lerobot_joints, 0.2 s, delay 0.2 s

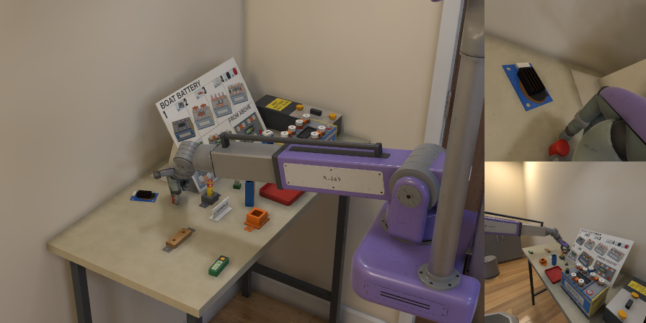R joints 4 79 171 -30 -53 54, 777 -111 18, 0 0 -100, 71 -71 0, 3, tips 15 33 122, 15 66 123, 6 37 87, -9 31 78, -18 32 70. Torso joints 697. Base. Camera -220 1504 1245, 37 -78 -50, -90 -44 0
{"j1.pos": 3.9, "j2.pos": 78.6, "j3.pos": 171.0, "j4.pos": -29.7, "j5.pos": -52.8, "j6.pos": 53.9, "grip.pos": 3, "thumb_x.pos": 15.1, "thumb_y.pos": 33.0, "thumb_z.pos": 121.9, "index_x.pos": 15.3, "index_y.pos": 65.7, "index_z.pos": 122.6, "middle_x.pos": 6.1, "middle_y.pos": 36.6, "middle_z.pos": 86.9, "ring_x.pos": -8.7, "ring_y.pos": 31.4, "ring_z.pos": 78.4, "little_x.pos": -18.3, "little_y.pos": 31.9, "little_z.pos": 70.3, "t1.pos": 696.8, "forward.pos": 0.0, "left.pos": 0.0, "turn_left.pos": 0.0}

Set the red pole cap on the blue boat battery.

{"j1.pos": 3.9, "j2.pos": 79.7, "j3.pos": 168.6, "j4.pos": -29.3, "j5.pos": -53.7, "j6.pos": 53.2, "grip.pos": 0, "thumb_x.pos": 17.1, "thumb_y.pos": 48.0, "thumb_z.pos": 116.9, "index_x.pos": 17.3, "index_y.pos": 52.7, "index_z.pos": 119.6, "middle_x.pos": 6.2, "middle_y.pos": 33.2, "middle_z.pos": 80.1, "ring_x.pos": -8.6, "ring_y.pos": 29.8, "ring_z.pos": 72.0, "little_x.pos": -15.8, "little_y.pos": 31.5, "little_z.pos": 63.8, "t1.pos": 696.8, "forward.pos": 0.0, "left.pos": 0.0, "turn_left.pos": 0.0}
